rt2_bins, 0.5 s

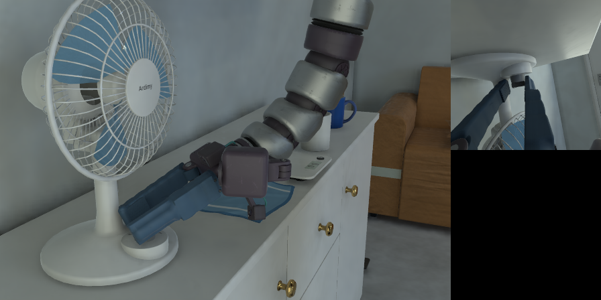R 266 661 61, -19 90 -39, -98 -20 1, 41. Camera -393 747 372, 91 -31 -28, -32 -95 -1

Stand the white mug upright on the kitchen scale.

0 125 122 133 128 128 128 165
